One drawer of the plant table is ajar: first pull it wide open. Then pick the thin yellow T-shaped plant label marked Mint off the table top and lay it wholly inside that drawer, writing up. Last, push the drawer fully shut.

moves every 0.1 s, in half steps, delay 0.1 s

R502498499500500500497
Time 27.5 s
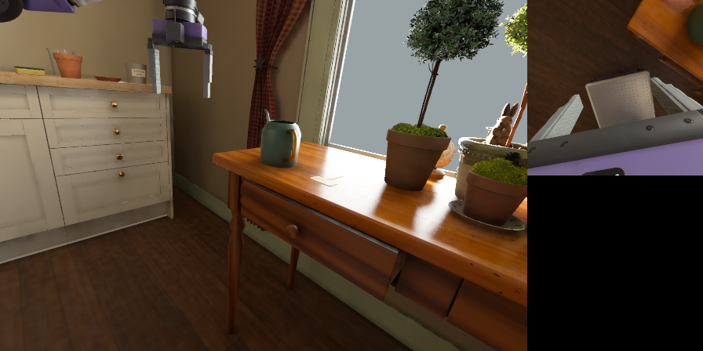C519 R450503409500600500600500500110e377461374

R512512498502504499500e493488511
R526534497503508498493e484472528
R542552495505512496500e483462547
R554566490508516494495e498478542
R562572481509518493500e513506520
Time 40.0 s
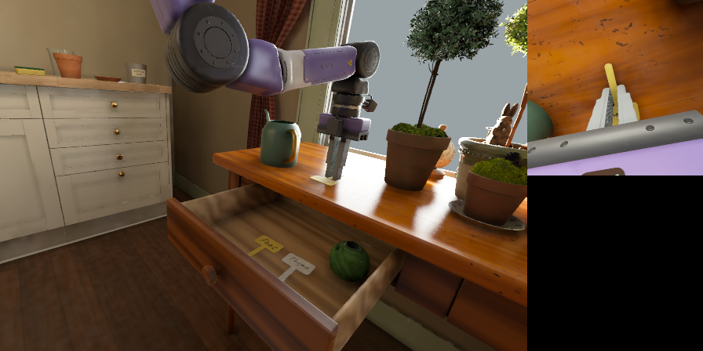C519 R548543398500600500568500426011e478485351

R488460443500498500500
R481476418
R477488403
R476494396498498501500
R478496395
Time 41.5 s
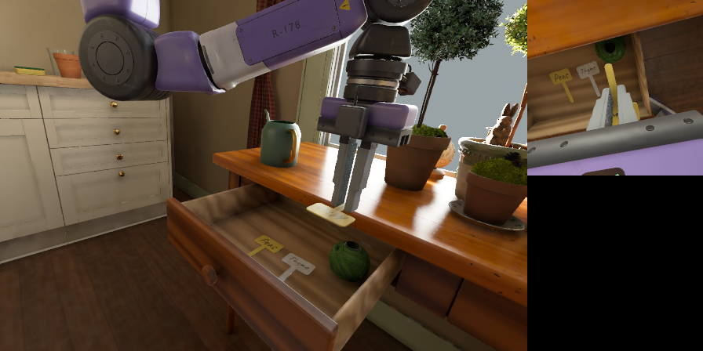C519 R535535336500600501571501429011e454491347

hold
hold
hold
R502498499
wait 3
R487516487
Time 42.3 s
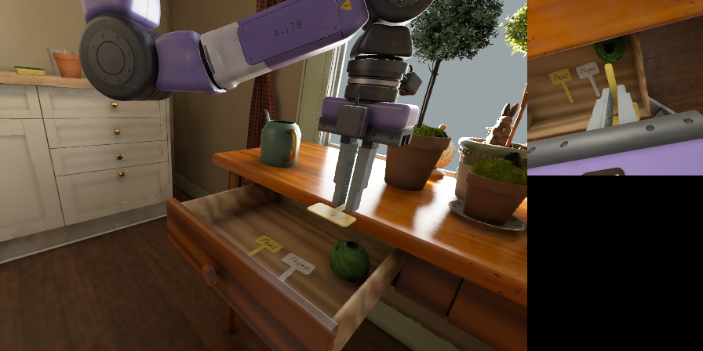C519 R535535336500600500571500429011e454491347

R478536472
R475556469
R478574472
R486586483
R493590495
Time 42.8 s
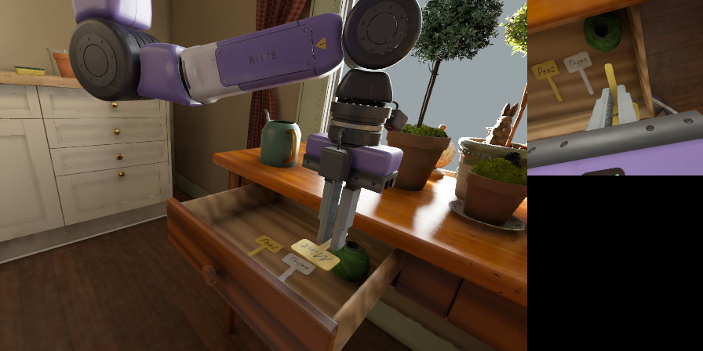C519 R530550329499600501571501429011e449491350

R500588500
R500580500
R500562500499500498500
R500544500
R500528500
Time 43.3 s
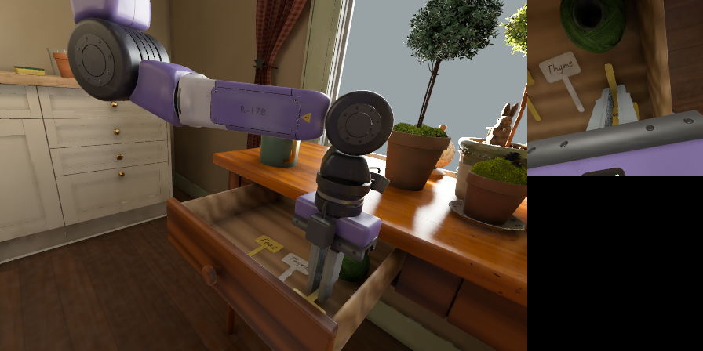C519 R529572329499600500571501429011e448491350

R500518500
R500510500
R500506500500500500520
hold
hold
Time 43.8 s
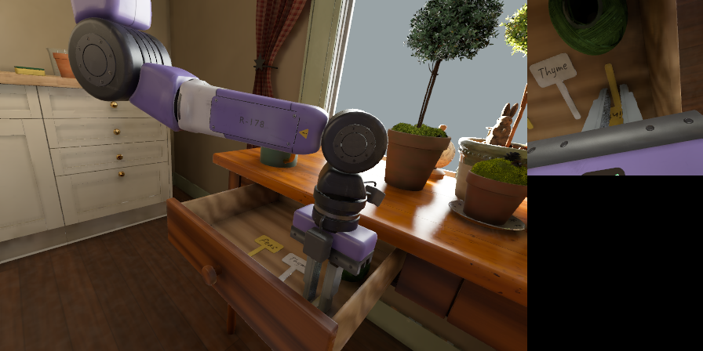C519 R529576329499600500571501429028e449491349

hold
hold
hold
R500470500
R500440500
R499416498
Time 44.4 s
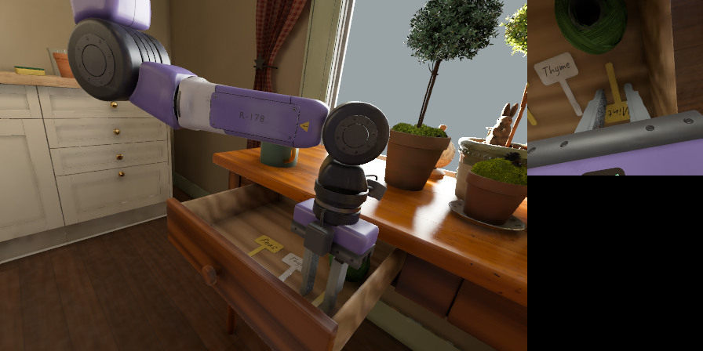C519 R529572329500600500571500429031e448491350

R493404495502500499489
R472412484513502494500
R447428476525502490479
R428446471527502486500
R417462469527502483491e452496539
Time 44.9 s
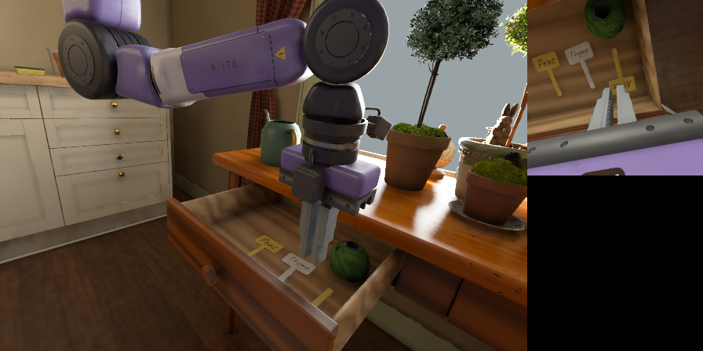C519 R521549325506599512570504429009e442491353

R410478474525502480500e455494546
R407494480522502480500e454492545
R407516490518502481500e448488537
R411534494518500481500e444486527
R419550501516500482500e449486520
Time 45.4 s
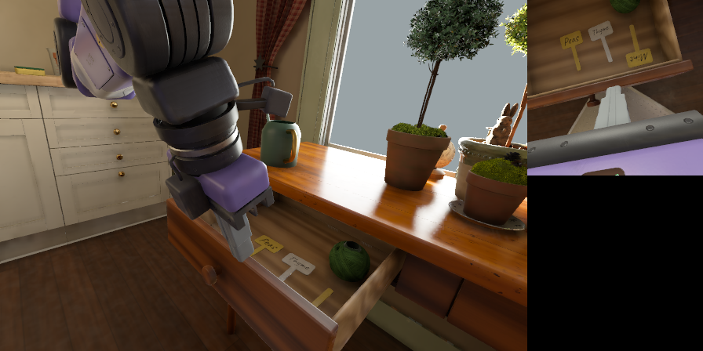C519 R496548320525591532570506429000e428489364

R431562507512502483500e465490520
R443570512509500485500e479492519
R458566518508500488500e490496510
R486546524507500492500e495496509
R512522531
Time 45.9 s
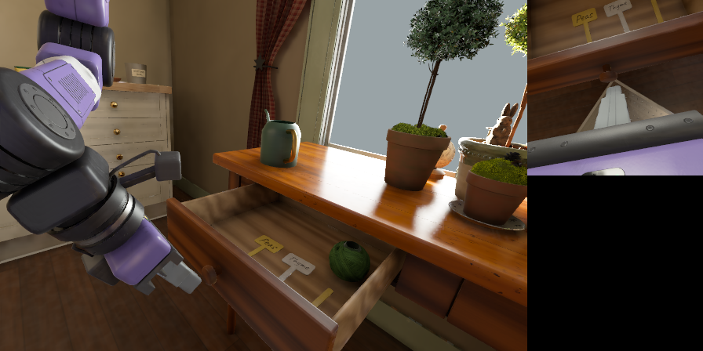C519 R481566323538582542571503429000e420487369

R529508536
R540502540
R555498553
R566498567e497496518
R573498572e501496517
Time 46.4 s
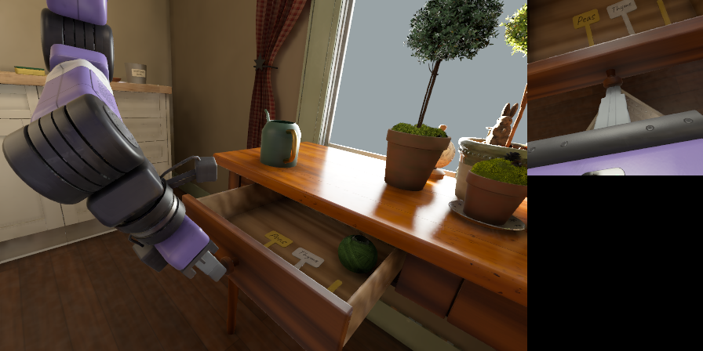C519 R490568335538582542571503429000e418485372

R574498574e503498510
R574498574e505500506
R574496574e508502504
R574496574e513504500
R574496574e515504496
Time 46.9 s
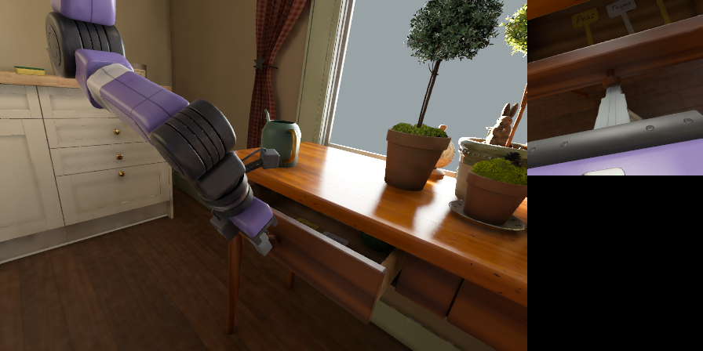C519 R510568354538583541571503429000e419485374

R568496569e517506492
R559496561e517506492
R546496548e515506493
R536496535e513504494
R529496530
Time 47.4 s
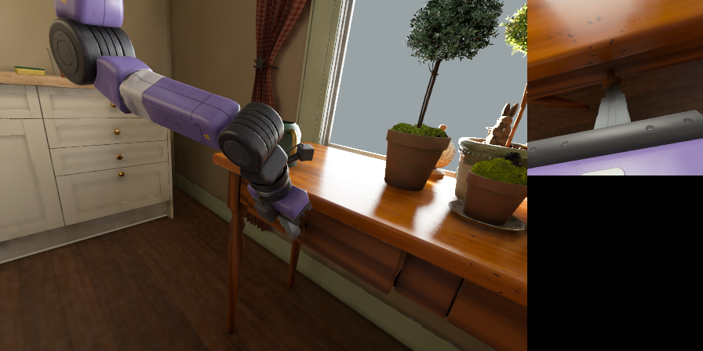C519 R524568369538583542571503429000e423487373

R527496527
R519496518
hold
hold
R496494495
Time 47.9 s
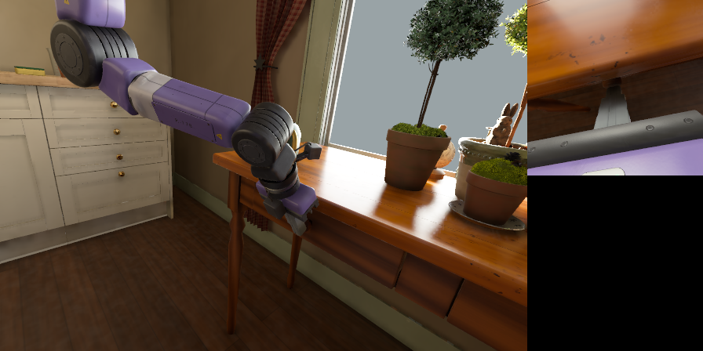C519 R527568372537583541571503429000e425487371

R477490477502500496527
R457478455
R449460446502500499540e475490520
R452448449502500499540e479490519
R457444455500500500540e480490513
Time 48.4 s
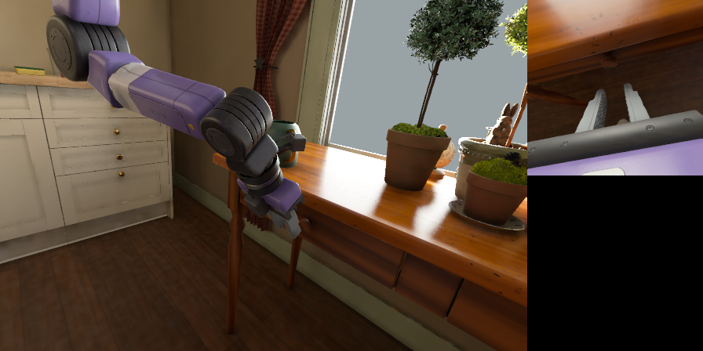C519 R518562362539582542571503429040e420486374

R467454465498500501532e488494507
R477468477501500502500
R488482489
hold
hold
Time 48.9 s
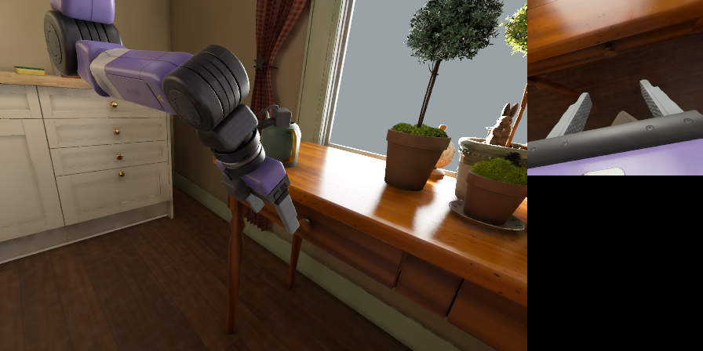C519 R511553356539582542571503429080e417484377

R502498499
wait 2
R500498497
hold
R502498499
hold
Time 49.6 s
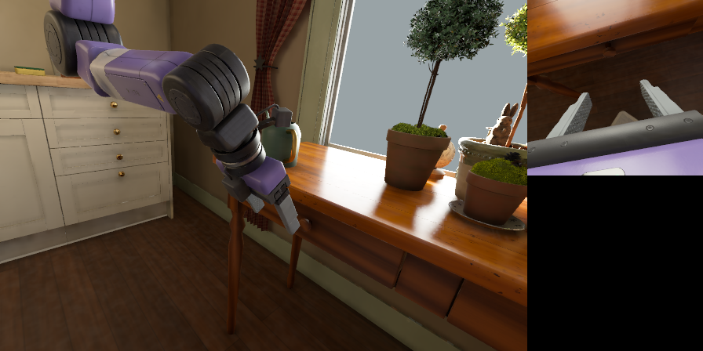C519 R511552355539582542571503429080e417484376

hold
hold
hold
hold
hold
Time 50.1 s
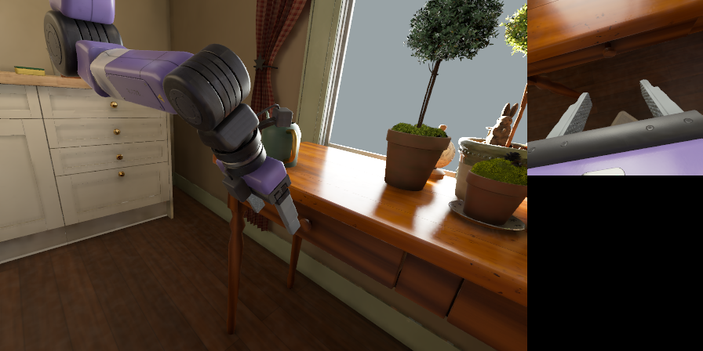C519 R511552355539582542571503429080e417484376

done
